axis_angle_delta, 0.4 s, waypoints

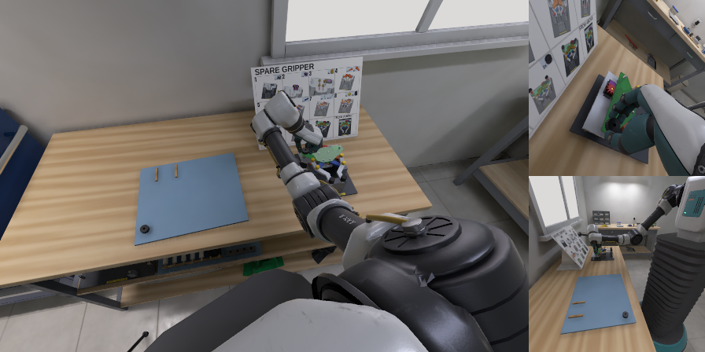R 467 -464 886, 0 1 -100, -43 -90 -1, 18, tips 17 30 124, 24 63 125, 6 63 125, -10 43 56, -22 41 51. Base. Head -31 53. Camera 62 -43 1493, 50 -31 -80, -52 -85 0

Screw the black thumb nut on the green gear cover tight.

position: -0.2 0.1 0.3; rotation: -0.15 0.14 -0.98 2.4; gripper: 2.8; thumb: 0.0 -0.6 0.0; index: 0.0 0.7 0.0; middle: 0.0 0.6 0.0; ring: 0.0 0.0 0.1; little: 0.0 0.0 0.1
base: 0.0 0.0 0.0
head: 0.1 0.0
